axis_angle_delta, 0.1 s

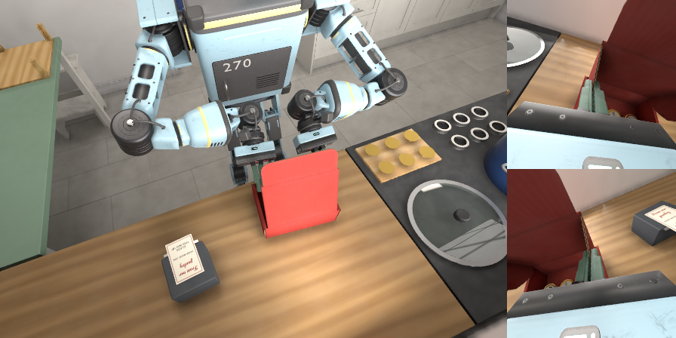R 507 -86 993, 91 -8 -41, -11 -99 -4, 2. L 509 106 992, 91 6 -42, 9 -100 4, 2. Base. Camera 866 -161 1629, -55 9 -83, 25 97 -6

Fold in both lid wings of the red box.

right position: -0.4 -0.3 -2.4; rotation: -0.03 -1.00 0.00 12.3; gripper: 0.0
left position: -0.7 -0.5 -2.0; rotation: -0.03 -1.00 -0.02 12.6; gripper: 0.0
base: 0.0 0.0 0.0
